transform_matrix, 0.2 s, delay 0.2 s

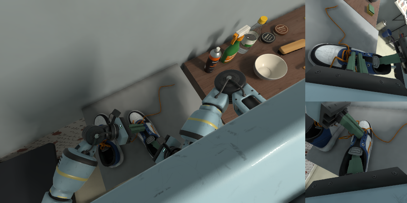R 379 -7 94, 65 25 -72, 35 -94 0, 0. L 468 0 93, -27 -72 -64, -94 3 35, 8. Base. Camera 307 -37 744, 33 -11 -94, -59 -80 -11
right matrix: 0.674 0.355 0.648 0.379 0.254 -0.935 0.247 -0.007 0.694 -0.001 -0.720 0.094; gripper: 0.000
left matrix: 0.233 -0.935 -0.266 0.468 -0.692 0.033 -0.721 0.000 0.683 0.352 -0.640 0.093; gripper: 0.008
base: 0.000 0.000 0.000

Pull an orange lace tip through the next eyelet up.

right matrix: 0.673 0.355 0.649 0.379 0.255 -0.935 0.247 -0.007 0.695 -0.001 -0.719 0.094
left matrix: 0.233 -0.935 -0.266 0.467 -0.692 0.033 -0.721 -0.001 0.683 0.352 -0.640 0.092; gripper: 0.000
